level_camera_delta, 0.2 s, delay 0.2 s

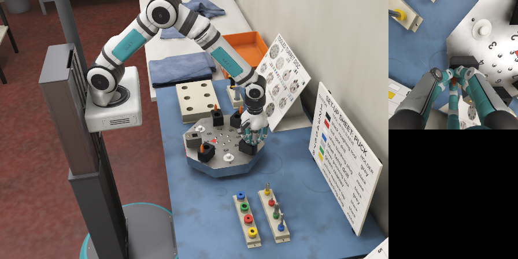R 164 1047 1175, 0 100 2, 3 -2 100, 8, tips 0 -9 147, 10 -3 147, 8 11 148, -7 11 147, -10 -2 147. Base. Camera 1192, -4 64 77, 100 6 0

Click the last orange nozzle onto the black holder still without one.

R501500500500500500503t500499500i501500500m500501500r500501500l499500500 B500500500
